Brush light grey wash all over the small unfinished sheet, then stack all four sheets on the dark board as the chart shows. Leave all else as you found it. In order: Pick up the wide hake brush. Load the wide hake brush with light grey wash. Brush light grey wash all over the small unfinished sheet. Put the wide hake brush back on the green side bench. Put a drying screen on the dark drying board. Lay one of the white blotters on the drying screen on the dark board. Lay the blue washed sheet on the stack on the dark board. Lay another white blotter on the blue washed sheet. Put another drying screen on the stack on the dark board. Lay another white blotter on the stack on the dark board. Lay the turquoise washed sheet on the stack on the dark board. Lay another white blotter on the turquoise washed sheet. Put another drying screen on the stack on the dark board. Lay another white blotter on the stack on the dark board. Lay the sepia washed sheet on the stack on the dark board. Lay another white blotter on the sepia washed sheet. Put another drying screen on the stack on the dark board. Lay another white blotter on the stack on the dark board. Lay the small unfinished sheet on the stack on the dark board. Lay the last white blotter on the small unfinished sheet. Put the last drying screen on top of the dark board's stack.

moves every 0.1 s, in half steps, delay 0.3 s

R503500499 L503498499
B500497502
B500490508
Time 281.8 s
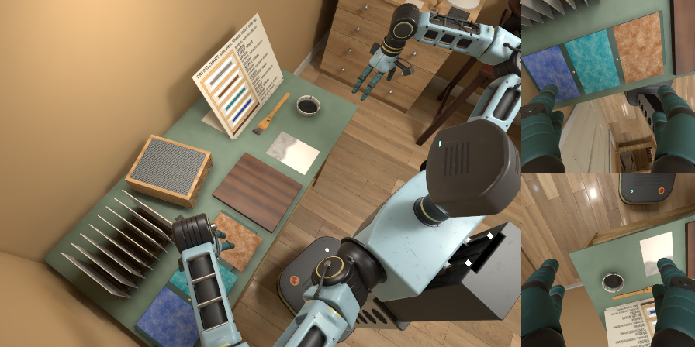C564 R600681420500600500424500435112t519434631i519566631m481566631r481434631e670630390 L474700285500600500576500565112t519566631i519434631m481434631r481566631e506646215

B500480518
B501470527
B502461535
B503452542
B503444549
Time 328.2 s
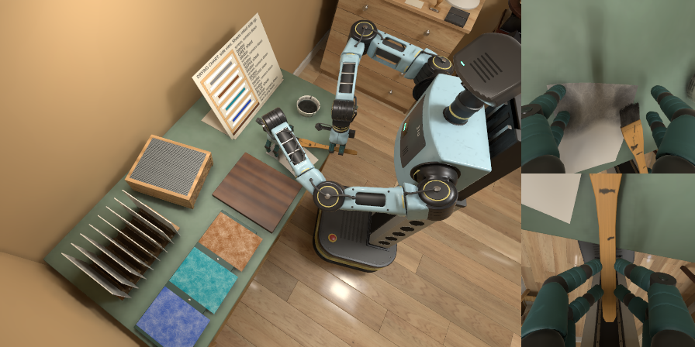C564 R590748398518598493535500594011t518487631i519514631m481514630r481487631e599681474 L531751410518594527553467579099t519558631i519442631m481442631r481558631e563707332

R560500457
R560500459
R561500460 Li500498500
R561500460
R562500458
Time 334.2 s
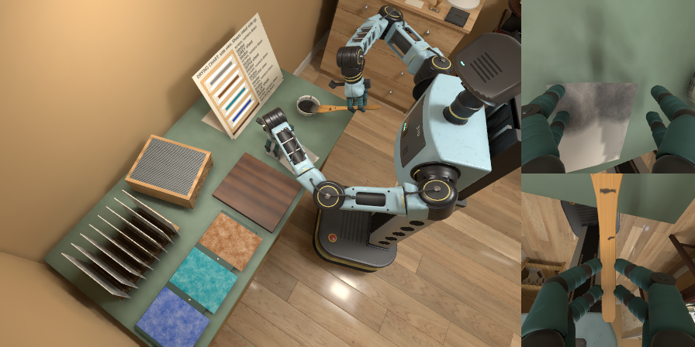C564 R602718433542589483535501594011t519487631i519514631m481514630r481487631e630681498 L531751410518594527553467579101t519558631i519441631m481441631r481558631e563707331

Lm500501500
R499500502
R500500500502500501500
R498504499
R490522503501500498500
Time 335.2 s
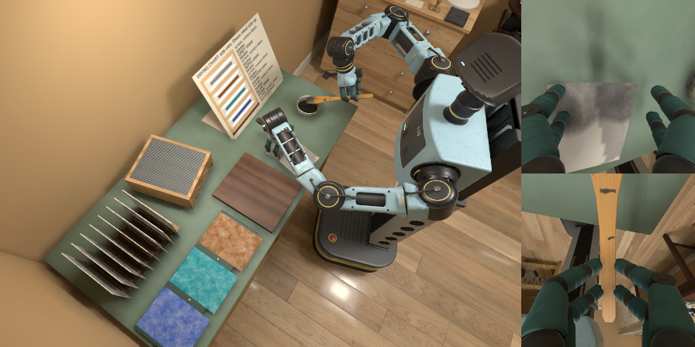C564 R598723442545588483534500594011t519487631i519514631m481514630r481487631e632683498 L531751410518595527553467579100t519558631i519442631m481442631r481558631e562707331

R496530500
R501514498 Lm500500501
R503506497 Li500499500
R506498496
R509480495
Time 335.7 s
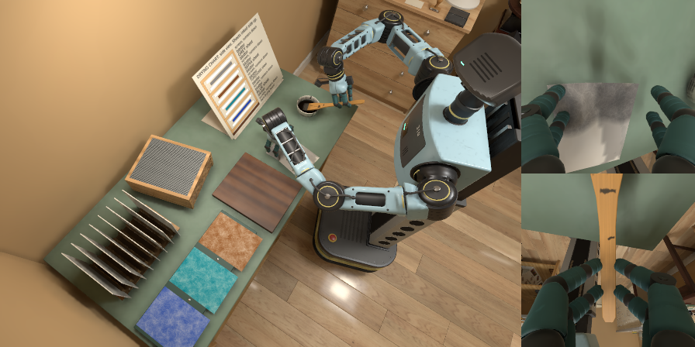C564 R596732443547587483533500594011t519487631i519514631m481514630r481487631e631686498 L531751410518595527552467579100t519558631i519442631m481442631r481558631e563707331

R514462493
R527450487502500505500
R539448477504500510500e519472507
R540460454506500513500
R532476431505500515500 Li500500501
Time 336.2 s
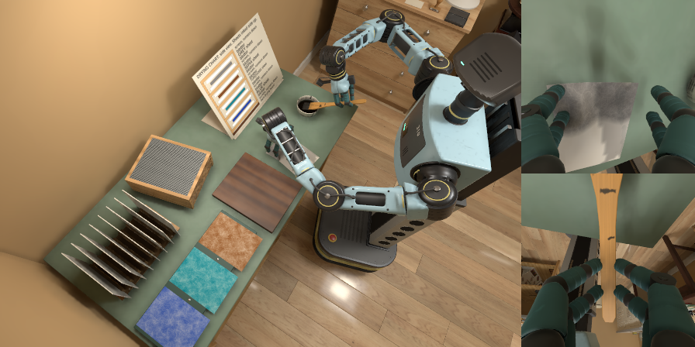C564 R597728443546587484533500594011t519487631i519514631m481514630r481487631e632685498 L531751410519595527552467579100t519558631i519441631m481442631r481558631e562707332

R517498403505500515500
R506512384505500515500
R499522370504502512500 Lm500501500
R496526365504502512500
R492528365504502512500
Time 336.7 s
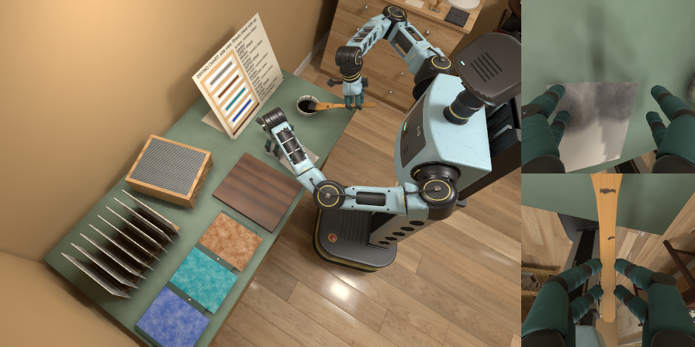C564 R603724430537592488533499594011t519487631i519514631m481514630r481487631e628682497 L531751410518595527553467579100t519558631i519441631m481442631r481558631e562707332

R485530367503500514500e392500415
R473532370501500513500
R460536376502500512500
R447540381502500512500
R435542388502500512500
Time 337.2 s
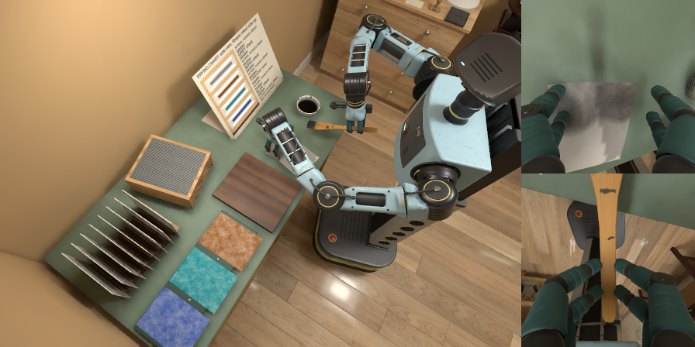C564 R600729406530595491533499594011t519487631i519514631m481514630r481487631e607683483 L531751410518595527553467579100t519558631i519442631m481442631r481558631e562707331

R425546397502500512500
R416548410501502513500 Li500500499
R408550433501502513500
R410552455 Lm500499500
R432554475501500509500 Li500499500
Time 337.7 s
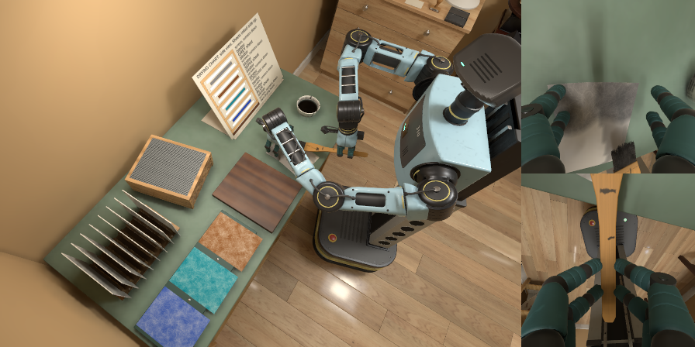C564 R588737385525597493533498594011t519487631i519514631m481514630r481487631e593685463 L531751410518595527553467579099t519558631i519442631m481443631r481558631e562707331

R462554487
R503540482
R533524472 Li500499500
R554510462
R563504456 Li500499500m500499500
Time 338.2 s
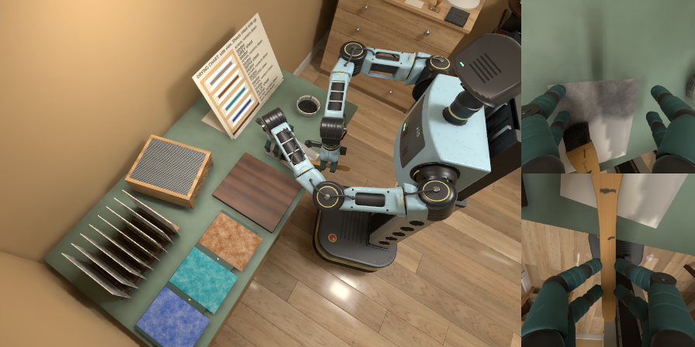C564 R576747379520598494533499594011t519487631i519514631m481514630r481487631e590688454 L531751410518594527553467579100t519558631i519442631m481442631r481558631e562707332

R566502455
R567500456
R567500456
R568500454 Lm500498500
R568500454
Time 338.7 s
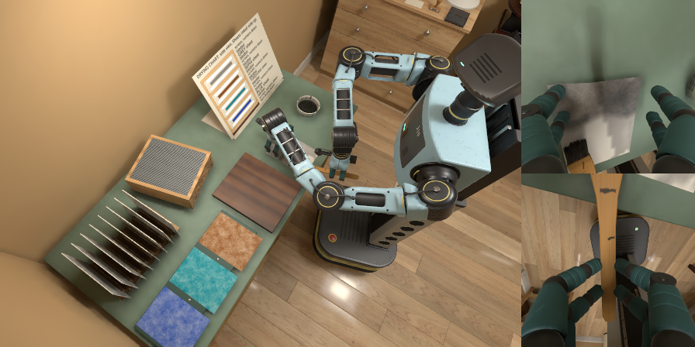C564 R587748371519598494533499594011t519487631i519514631m481514630r481487631e589689450 L531751410518594527553467578100t519558631i519442631m481442631r481558631e562707332

R566496455
R554476463
R538456474
R523456486
R513470494
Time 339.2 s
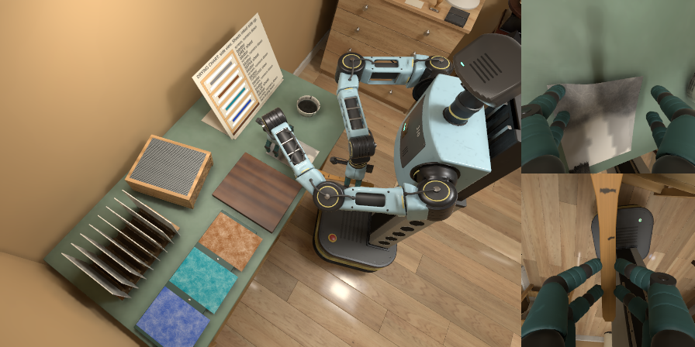C564 R600748363519598494533499594011t519487631i519514631m481514630r481487631e587689442 L531751410518594527553467578100t519558631i519442631m481442631r481558631e562707332

hold
hold
hold
Li500499501
hold
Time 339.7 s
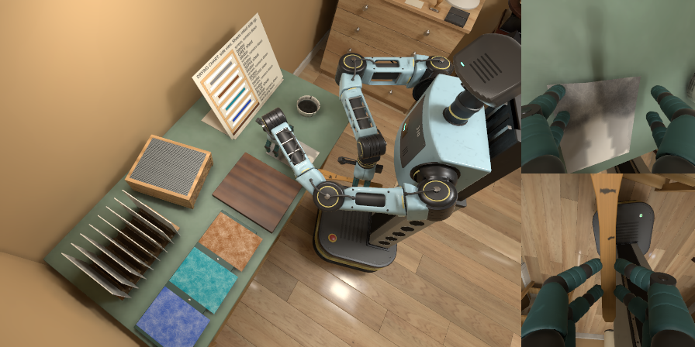C564 R602742361519598494533500594011t519487631i519514631m481514630r481487631e587687440 L531751410518594527553467578100t519558631i519442631m481442631r481558631e562707332

hold
R499500502
R497502501 Li500499500
hold
Rt499524488i501464477m501465477r501536474
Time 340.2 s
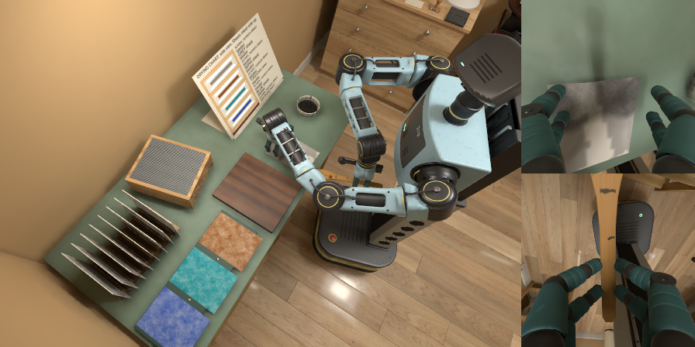C564 R602742361519598494533500594011t519487631i519514631m481514630r481487631e587687440 L531751410518594527553467578100t519558631i519442632m481442631r481558631e562707331

Li500499499
Lm500498499
Li500498499
hold
R482500519
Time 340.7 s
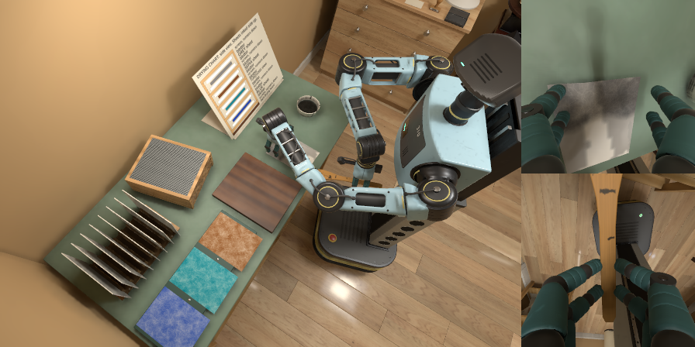C564 R602742361519598494533500594011t518487631i519514631m481514630r481487630e587687441 L531751410518594527553467579100t519558631i519442631m481442631r481558631e562707331

R449500551
R415500582
R394502602
R385502609
R384502611
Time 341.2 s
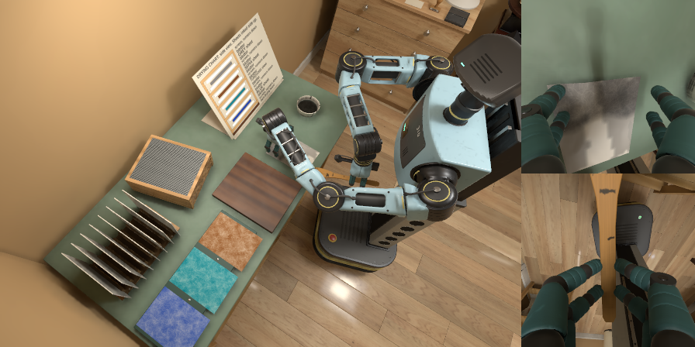C564 R596742366519598494533500594011t518487631i519514631m481514630r481487630e588687446 L531751410518594528553467578100t519558631i519442631m481442631r481558631e562707331

R388504608 Lm500498500
R394508602
R415518582
R443532555
R480536522
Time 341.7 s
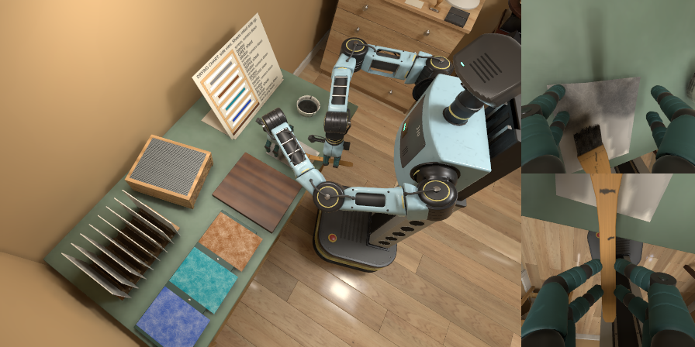C564 R575743387520598493533500594011t518487631i519514631m481514630r481487630e592687461 L531751410518594527552467579100t519558631i519442631m481442631r481558631e562707331

R516528493 Li500499500
R543516474
R557506465 Lm500498500
R561502460
R562500458
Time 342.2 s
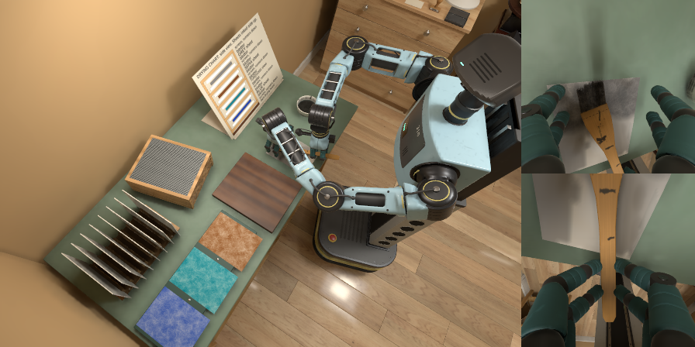C564 R571748392519598494533500594011t518487631i519514631m481514630r481487630e594689464 L531751410518594527552467579100t519558631i519442631m481442631r481558631e562707331

R564500459
R564500459
R563500461 Lm500498500
R563500461
R564500459 Li500499501
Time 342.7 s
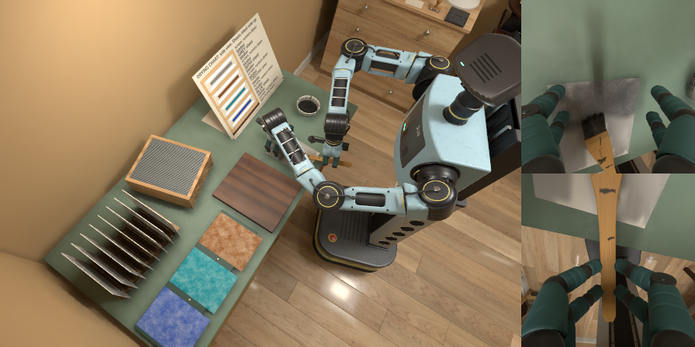C564 R582748384519598494533500594011t518487631i519514631m481514630r481487630e592690461 L531751410518594527553467578100t519558631i519442631m481442631r481558631e562707332

R564500459
R564500459 Lm500498500
R563500461
R563500461 Li500499500
R563500461
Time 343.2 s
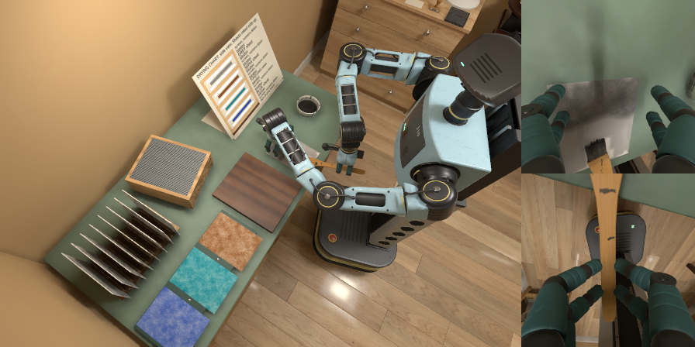C564 R594748377519598494533500594011t518487631i519514631m481514630r481487630e591690456 L531751410518594527553467578100t519558631i519442632m481442631r481558631e562707331

R557486465 Li500499499
R544464470
R530442501498500495500
R519430544496500490500
R513424585493500484500
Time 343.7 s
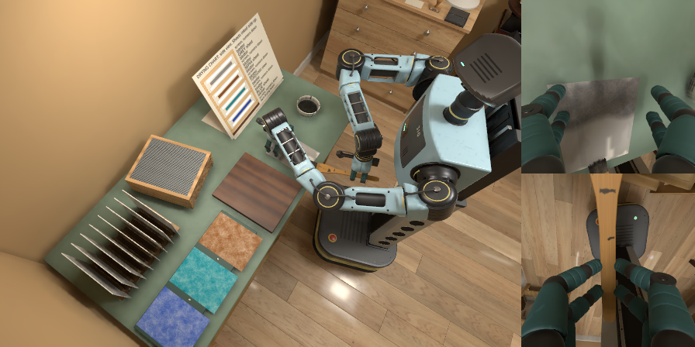C564 R605747370519598494533500594011t518487631i519514631m481514630r481487630e589691449 L531751410518594527553467579100t519558631i519442631m481442631r481558631e562707332

R510424610493500480500
R507426621494500478500
R506428623494500478500
R502432628494500478500
R496440632495498481500
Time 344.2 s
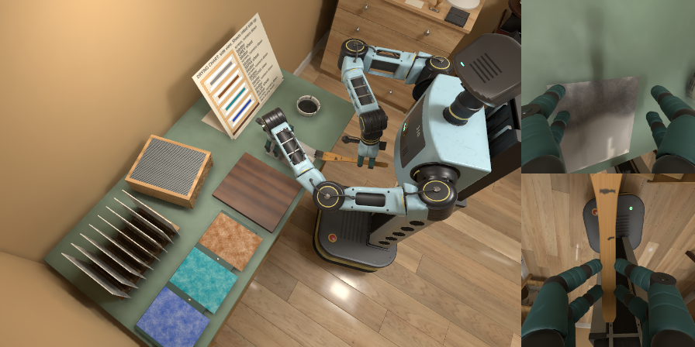C564 R608733383527596490534501594011t518487631i519514631m481514630r481487630e594688464 L531751410518594527553467579100t519558631i519442631m481442631r481558631e562707332

R488452637496498483500
R479464643497498486500
R472474648498500488500e609490583 Li500501500
R469480651500500489500t501525487e607490571 Lm500499499
R466482653e602490558
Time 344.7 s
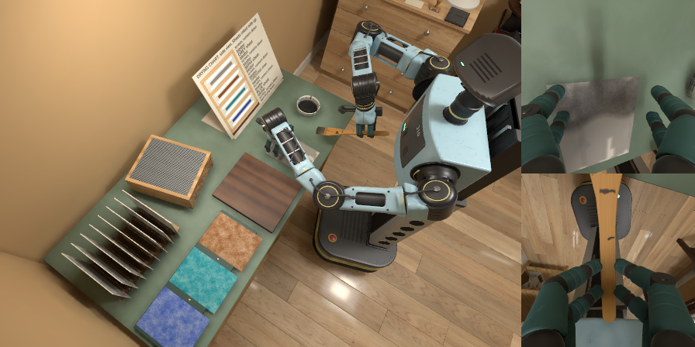C564 R607722408538591485534501594011t518487631i519514631m481514630r481487630e611686486 L531751410518594527553467579100t519558631i519441631m481442631r481558631e562707332

R466482654501498492500e589490542
R471484631500498494500e570494530
R482490588e543494517
Lm500499500
hold
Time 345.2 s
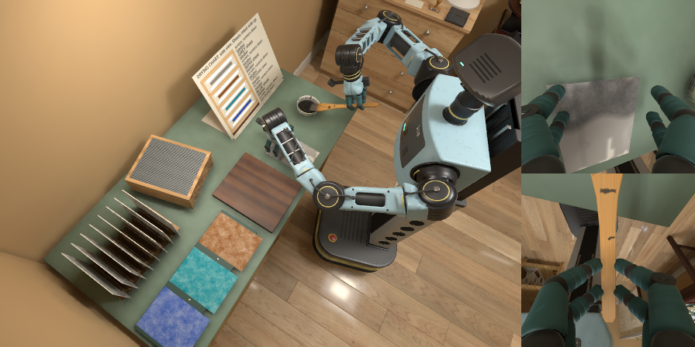C564 R601718436543589484534501594011t519487631i519514631m481514630r481487630e630685498 L531751410518594527552467579100t519558631i519442631m481442630r481558631e563707331

Li500501501
Lm500499501
R500500500
R495512502501500498500
R485536505
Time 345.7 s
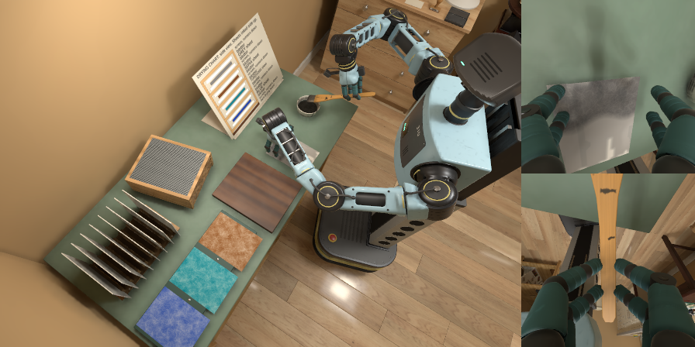C564 R600718442544589484533500594011t519487631i519514631m481514630r481487630e633684499 L531751410518594527552467579100t519558631i519442631m481442631r481558631e563707331

R476558505500500496500
R471572508498500495500
R474568507498500495500
R481556505
R491538501
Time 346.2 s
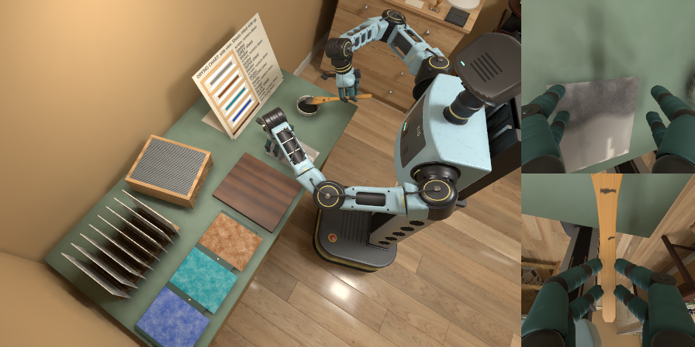C564 R597724443546587484533500594011t519487631i519514631m481514630r481487630e632687498 L531751410518595527552467579100t519558631i519442631m481442631r481558631e562707332

R498522499 Li500502501
R503510497 Lm500500499
R506502496
R509490495
R510472496
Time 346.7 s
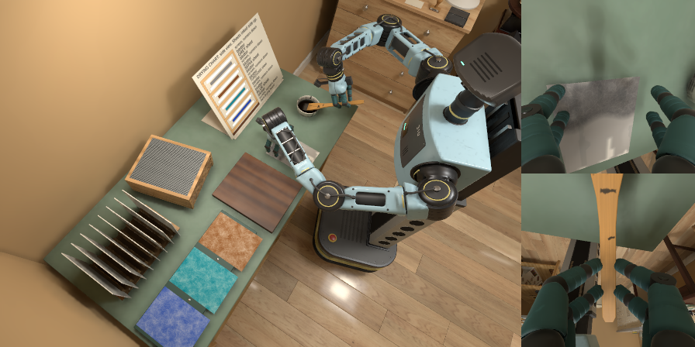C564 R595732443547587483533500594011t519487631i519514631m481514630r481487630e631690497 L531751410518595527552467579100t519558631i519442631m481442631r481558631e562707332

R518456492501500503500
R532448485503500508500
R541452467504500512500 Li500501500
R541466446505500515500 Lm500500501
R532484420506502513500
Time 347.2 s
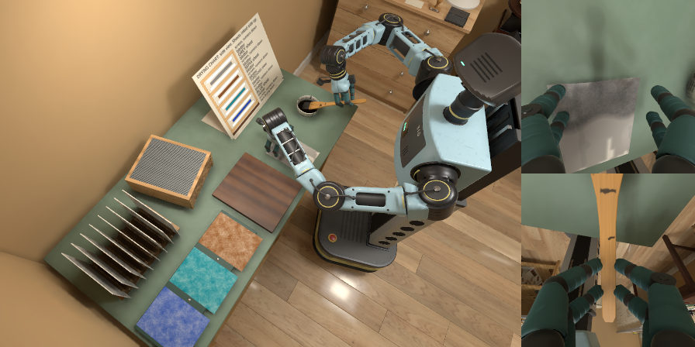C564 R598727442546588484533500594011t519487631i519514631m481514630r481487630e632688498 L531751410518595527552467579100t519558631i519442631m481442630r481558631e563707331

R522502397506502513500e443498477
R514514379504502510500e416504462
R512520369504502512500e402506448
R509522366502502512500e396508437 Lm500501500
R509524366502502512500
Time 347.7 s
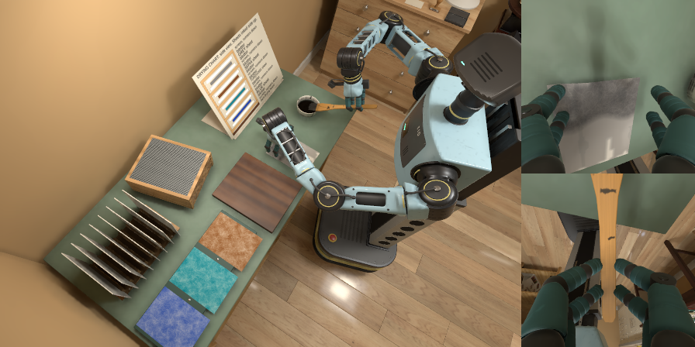C564 R603724428537592487534499594011t519487631i519514631m481514630r481487630e627686496 L531751410518595527552467579100t519558631i519442631m481441631r481558631e563707332

R506528369502502512500
R497536374503502514500 L503508499
R484550384503502514500
R467564394502502516500 Lm500500501
R455572409502502516500
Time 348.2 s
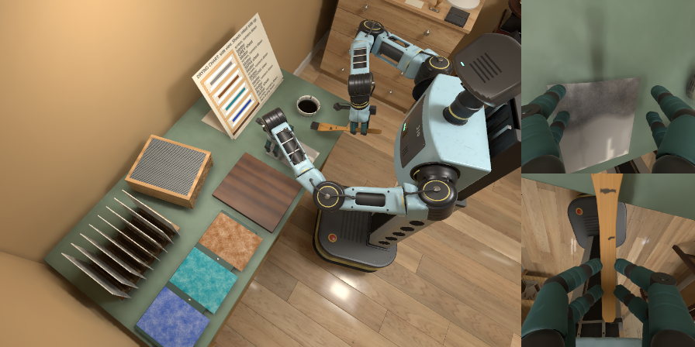C564 R604729404530595490535499594011t519487631i519514631m481514630r481487630e607688482 L531751410518595527552467579099t519558631i519442631m481442631r481558631e562707331

R445574424504500517500
R449570445503500514500 Li500500501
R464564466
R490550477
R518534477
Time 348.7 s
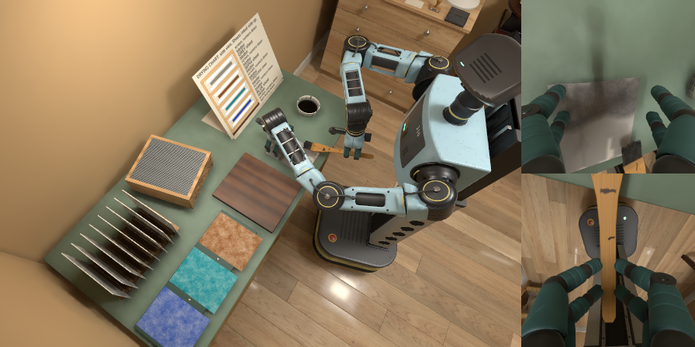C564 R596742387522597493535499594011t519487631i519514631m481514630r481487630e595692466 L531751410518595527553467579099t519558631i519442631m481442631r481558631e562707332

R538516470
R548506466
R554502463i500464478r500537473
R554500463
R554500463 Li500499500
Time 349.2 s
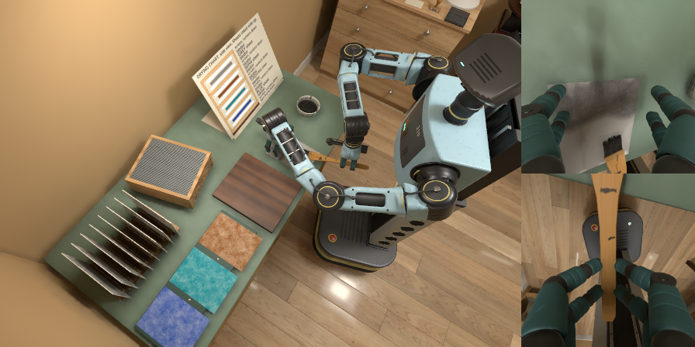C564 R598748382519598493535500594011t519487631i519514631m481514630r481487630e594695462 L531751410518595527553467579099t519558631i519442632m481442631r481558631e562707331

R555500464 Li500499499
R550488466 Lm500500499
R541464473
R530462501500500500500
R524486542501500503500
